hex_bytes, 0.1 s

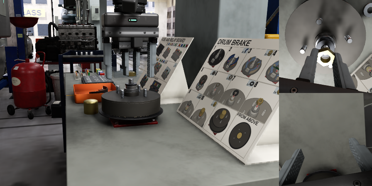R -20 78 579, 0 100 0, -96 0 -26, 80. L -27 114 870, 0 100 0, 83 0 56, 26. Camera 274, 0 21 98, 100 0 0

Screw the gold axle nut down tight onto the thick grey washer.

800800800800800800452800800800800800800FFF
